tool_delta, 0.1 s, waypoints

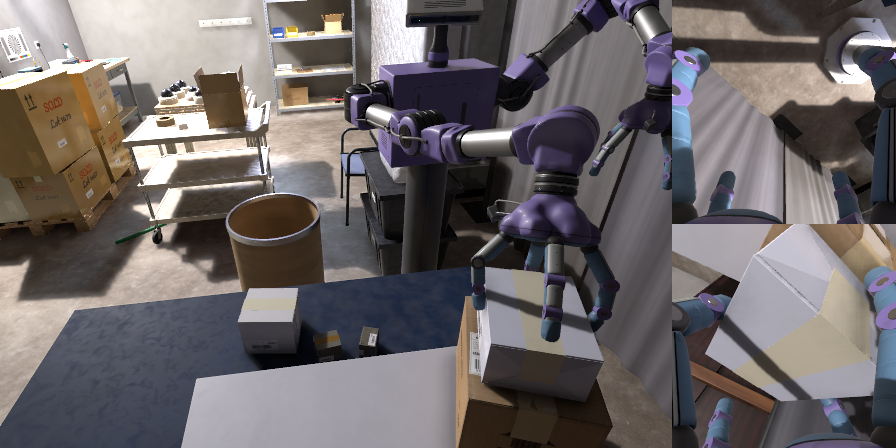R 292 449 449, -17 87 -47, 94 0 -34, 135, tips 0 -81 179, 116 0 177, 0 73 179, -115 0 177. L 782 458 982, 0 100 0, -99 0 -15, 195, tips 0 110 179, 110 0 179, 0 -110 179, -110 0 179. Camera 1657, -2 52 85, 100 5 0

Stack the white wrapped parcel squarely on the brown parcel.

R501500501501500501499t500498500i501500499m500502500r499500499 L500500500
